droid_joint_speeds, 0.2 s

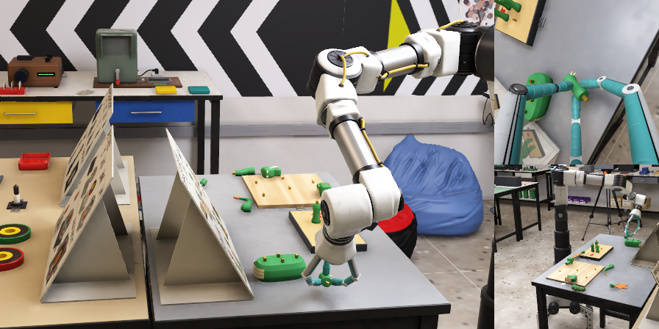R joints 86 11 -117 78 102 -101 15, 499 -143 43, -40 -50 -77, 48 60 -64, 16, tips 0 -13 198, 13 6 199, -14 7 199. Torso joints 455. Base. Camera 1507 823 709, -60 -74 -29, -78 62 3

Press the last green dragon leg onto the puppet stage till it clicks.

[0.12, 0.02, -0.03, 0.08, 0.10, -0.01, 0.02, 1.00, 0.000, 0.011, -0.005, -0.016, -0.002, -0.010, 0.012, -0.006, -0.005, -0.004, 0.000, 0.000, 0.00]
